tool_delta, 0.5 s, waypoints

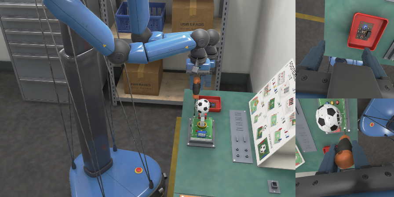R 183 832 1195, 0 100 0, -100 0 7, 33. L 267 929 1392, 0 100 0, -15 0 -99, 84. Base. Camera 1045, -2 60 80, 100 3 0

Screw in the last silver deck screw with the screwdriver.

R501499503501500393467 L500500500 B500500500
